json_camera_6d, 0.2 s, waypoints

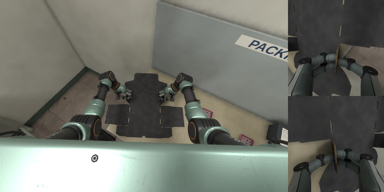R 129 20 876, -42 47 78, -90 -25 -34, 0, tips 0 -12 130, 12 4 130, -12 4 131. L -112 12 879, 42 49 76, -91 20 37, 0, tips 0 11 129, 12 -5 130, -12 -5 130. Base. Head 2 62. Camera 1629, 0 -47 -89
{"right": {"position": [0.129, 0.020, 0.876], "rotation": [-0.037, 0.848, -0.529, -0.905, -0.253, -0.342], "gripper": 0.000, "thumb": [0.000, -0.012, 0.130], "index": [0.012, 0.004, 0.130], "middle": [-0.012, 0.004, 0.131]}, "left": {"position": [-0.112, 0.012, 0.879], "rotation": [-0.032, 0.850, -0.526, -0.907, 0.196, 0.372], "gripper": 0.000, "thumb": [0.000, 0.011, 0.129], "index": [0.012, -0.005, 0.130], "middle": [-0.012, -0.005, 0.130]}, "base": [0.000, 0.000, 0.000], "head": [0.032, 1.084]}

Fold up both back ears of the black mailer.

{"right": {"position": [0.127, 0.017, 0.878], "rotation": [-0.023, 0.850, -0.526, -0.906, -0.240, -0.350], "gripper": 0.000, "thumb": [0.000, -0.003, 0.124], "index": [0.012, -0.002, 0.126], "middle": [-0.012, -0.003, 0.126]}, "left": {"position": [-0.113, 0.013, 0.878], "rotation": [-0.019, 0.850, -0.527, -0.907, 0.206, 0.366], "gripper": 0.000, "thumb": [0.000, 0.003, 0.124], "index": [0.012, 0.001, 0.127], "middle": [-0.012, 0.003, 0.125]}, "base": [0.000, 0.000, 0.000], "head": [0.032, 1.083]}
